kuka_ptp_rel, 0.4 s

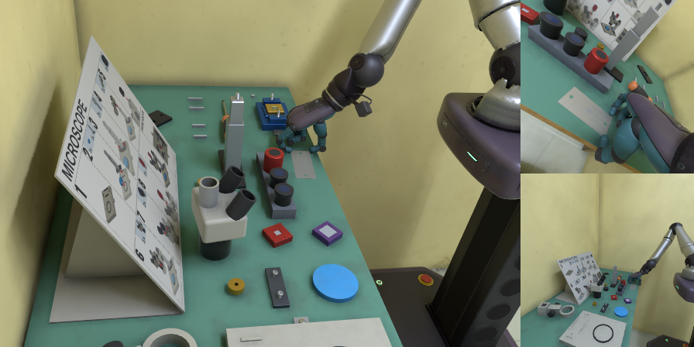R joints 72 54 45 130 20 -24 -70, 420 -131 -5, 0 -2 -100, 100 -1 0, 25, tips 17 20 106, 17 74 107, 7 45 63, -10 42 56, -22 42 51. Torso joints 647. Base. Camera 727 803 637, -19 -79 -59, -98 16 10

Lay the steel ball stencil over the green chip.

PTP_REL {A1 2.40, A2 0.02, A3 -0.79, A4 -2.02, A5 -1.81, A6 3.45, A7 -0.71}
GRIP(9.2)
SET_thumb({thumb_x -0.3, thumb_y -2.3, thumb_z 0.9})
SET_index({index_x -0.5, index_y 1.4, index_z 0.8})
SET_torso({t1 1.0})
